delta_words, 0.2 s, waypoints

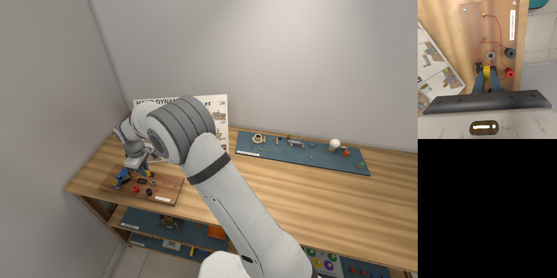R -266 649 460, 1 100 0, -24 0 -97, 13. Base. Camera 730, 0 71 71, 100 0 0

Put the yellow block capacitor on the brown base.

R left 22 down 19 near 9 ccw 1 close 12
